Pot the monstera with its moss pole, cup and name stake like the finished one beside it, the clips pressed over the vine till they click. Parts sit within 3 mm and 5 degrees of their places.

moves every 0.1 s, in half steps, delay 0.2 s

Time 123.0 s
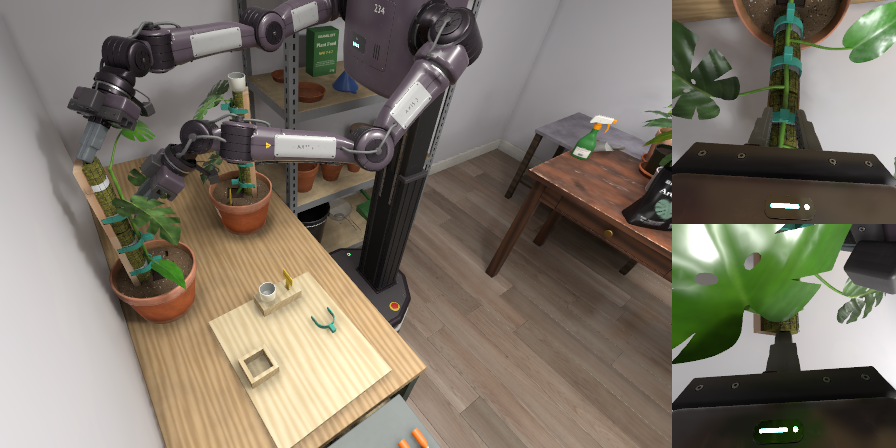C543 R393601392476562425595500469000e461569503 L404634398431567471539499408029e530605428

hold
L521492509e518508492
L543482517
L557478522
L560482523498502498500
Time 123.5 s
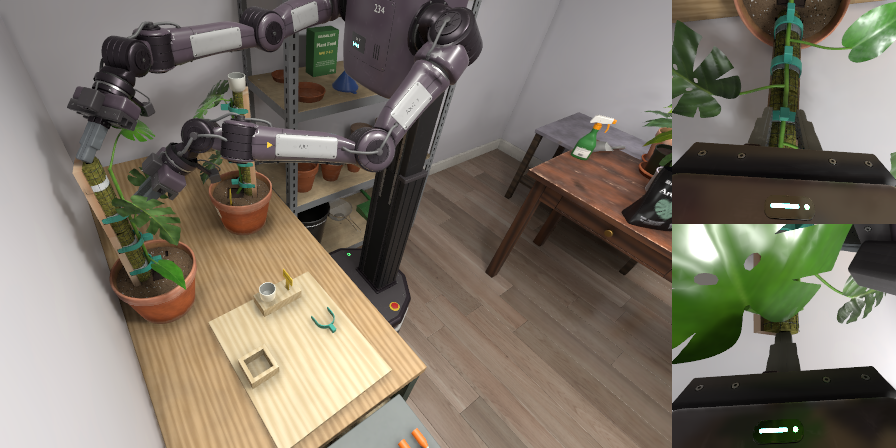C543 R393601392476562425595500469000e461569503 L406633399431567471539500408029e532606427

L566502516497510493500
L570526507495518487500
L574548497492524482500
L575558492492528482500
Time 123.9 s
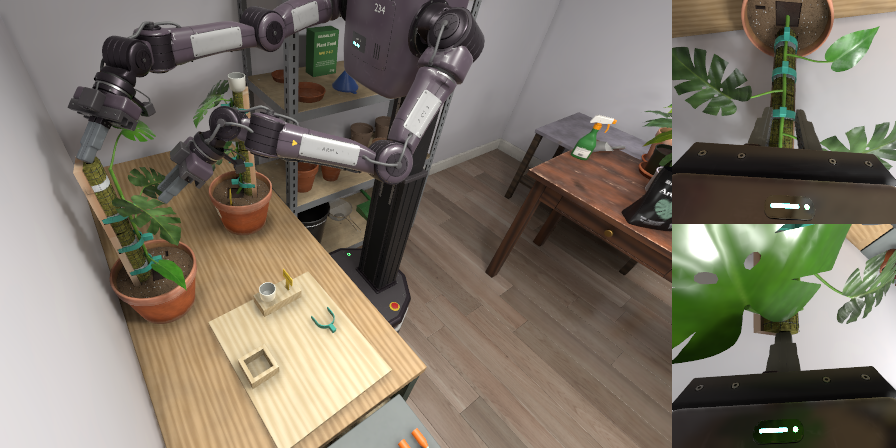C543 R393601392476562425595500469000e461569503 L422630404432568473534497406029e546615427

L576562488492528480500
L577562486492528480500
L577564484492528480500
L578564482492528478500
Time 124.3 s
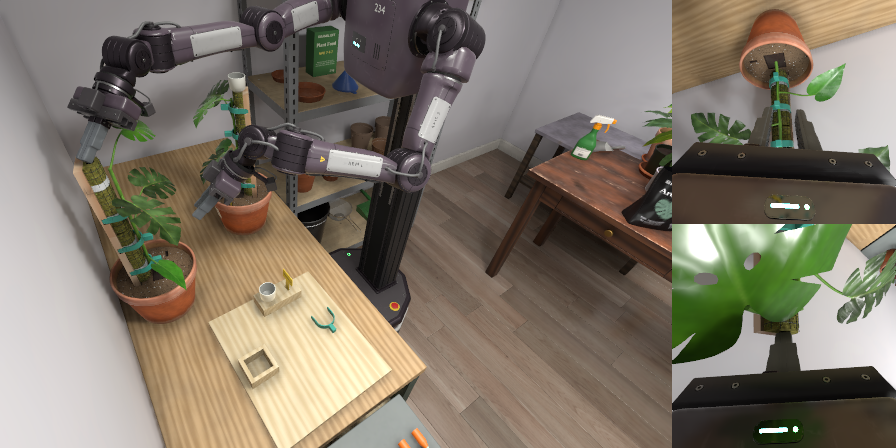C543 R393601392476562425595500469000e461569503 L440642403437576482513487402029e557619427

L576564479492528478500
L576564478492528478500
L577564476492528478500
L577564474494528478500
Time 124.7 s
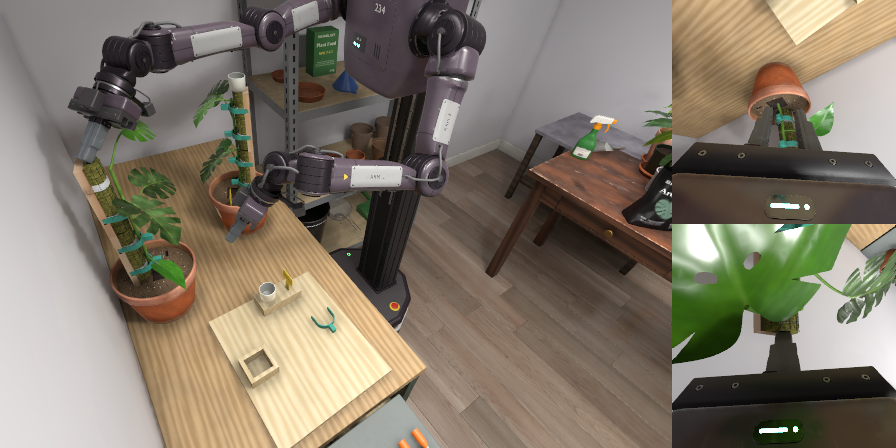C543 R393601392476562425595500469000e461569503 L457656399447584490488481403029e567618424

L577564474494526478500
L576564471494526478500
L576564471494528478500
L576562471494528478500
